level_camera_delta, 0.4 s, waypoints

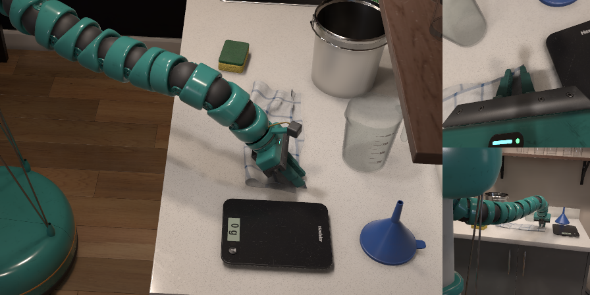R 211 1150 1098, 64 76 -10, -14 -1 -99, 18. Camera 2078, 3 70 72, 100 -4 0

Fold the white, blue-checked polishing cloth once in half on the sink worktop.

R501504507502500500490
